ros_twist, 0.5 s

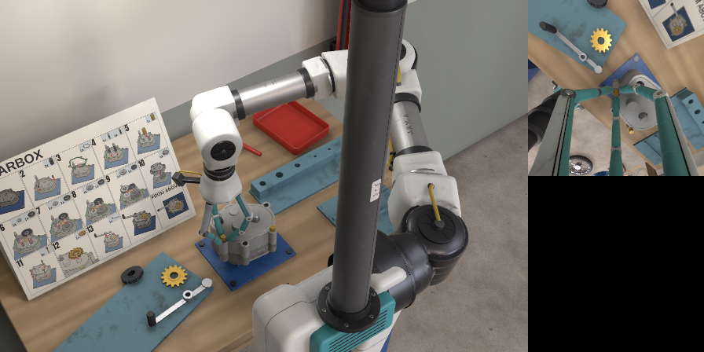R 429 -43 121, 0 0 -100, 37 -93 0, 15, tips 0 -14 199, 12 7 199, -12 7 199. Base. Camera -408 406 1342, 56 -37 -74, -54 -84 1

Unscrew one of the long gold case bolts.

twist: {linear: {x: -0.002, y: 0.000, z: 0.000}, angular: {x: 0.00, y: 0.00, z: -2.24}}
gripper: {position: 0.016}
thumb: {thumb_x: 0.000, thumb_y: -0.002, thumb_z: 0.000}
index: {index_x: 0.000, index_y: 0.000, index_z: 0.000}
middle: {middle_x: 0.000, middle_y: 0.000, middle_z: 0.000}
cmd_vel: {linear: {x: 0.000, y: 0.000}, angular: {z: 0.000}}
